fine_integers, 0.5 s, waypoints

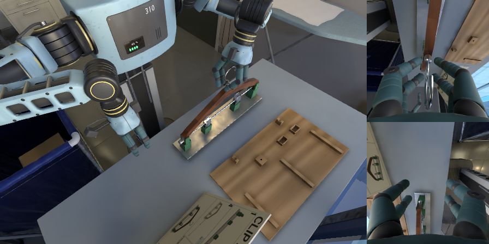R 338 -220 192, 8 0 -100, -100 1 -8, 69, tips 19 -43 131, 19 43 131, -19 43 131, -19 -42 132. L 392 113 227, 5 -37 -93, 99 13 1, 22, tips 19 19 131, 19 -19 131, -19 -15 130, -19 15 130. Base. Camera 655 -276 682, -45 34 -83, 66 75 -4
33826,-21957,19158,-21636,21949,-957,6912,1878,-4268,13118,1857,4264,13100,-1857,4306,13117,-1857,-4240,13153,39158,11326,22691,18666,21206,-3595,2175,1895,1906,13148,1857,-1889,13129,-1857,-1509,13018,-1857,1507,13009,0,0,0

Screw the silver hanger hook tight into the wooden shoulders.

33832,-22028,19137,-21637,21948,-952,6906,1878,-4238,13112,1857,4312,13157,-1857,4306,13118,-1857,-4278,13152,38992,12548,26580,22873,21261,-329,2089,1890,1850,13143,1857,-1930,13123,-1857,-1826,13104,-1857,1795,13076,3,0,0
